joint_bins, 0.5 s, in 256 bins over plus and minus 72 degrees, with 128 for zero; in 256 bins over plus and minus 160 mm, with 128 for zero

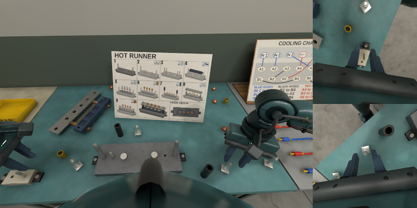R joints 62 74 -73 136 -91 89 -94, 265 -251 88, -19 9 -98, 42 91 0, 33. L joints 106 100 -111 136 -95 88 -52, 271 371 116, 0 -1 -100, -100 -1 0, 26. Torso joints 434. Base. Camera 110 -3 504, 70 -2 -71, -3 -100 0

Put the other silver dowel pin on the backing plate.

128 128 128 128 128 128 128 75 125 141 124 116 121 122 105 59 127 128 128 128
